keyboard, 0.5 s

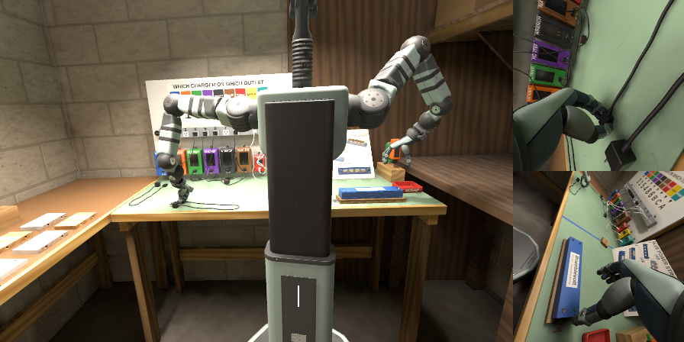R 580 271 1065, 0 100 0, -79 0 62, 76, tips 13 -5 104, 18 83 105, 3 84 105, -10 84 102. L -373 432 1154, -32 94 9, -24 1 -97, 16, tips 13 -25 104, 19 -54 106, 5 -53 106, -8 -34 55. Base. Camera 447, -1 25 97, 100 5 0

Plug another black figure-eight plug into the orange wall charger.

L> x16 thumb 1 -11 -7 index -2 8 -5 middle 0 7 -4 ring 0 0 -3
